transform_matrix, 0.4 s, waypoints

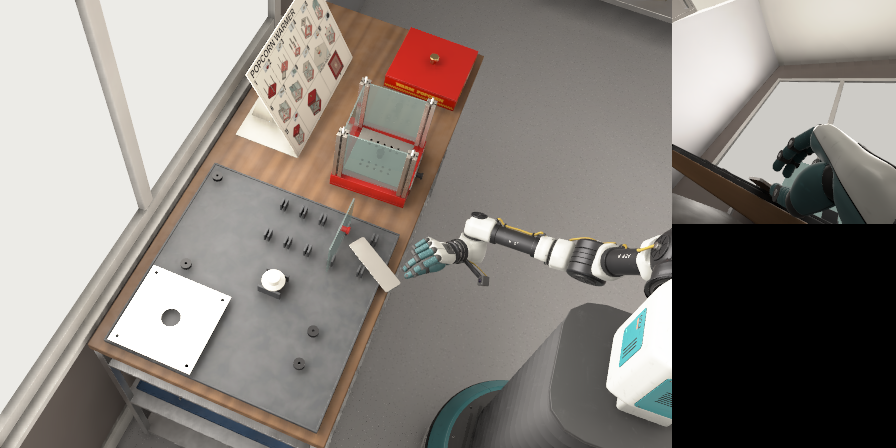R 512 -170 28, 67 70 -23, 16 17 97, 13, tips 15 33 124, 24 61 125, 6 61 125, -10 40 66, -22 39 59. Base. Camera 531 684 1583, 11 -51 -86, -94 -34 8
matrix: -0.724 0.162 0.670 0.512 0.690 0.168 0.704 -0.170 0.002 0.972 -0.233 0.028; gripper: 0.013; thumb: 0.015 0.033 0.124; index: 0.024 0.061 0.125; middle: 0.006 0.061 0.125; ring: -0.010 0.040 0.066; little: -0.022 0.039 0.059
base: 0.000 0.000 0.000

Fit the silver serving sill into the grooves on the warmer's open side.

matrix: -0.724 0.159 0.671 0.529 0.690 0.168 0.704 -0.157 -0.001 0.973 -0.232 0.019; little: -0.021 0.039 0.060
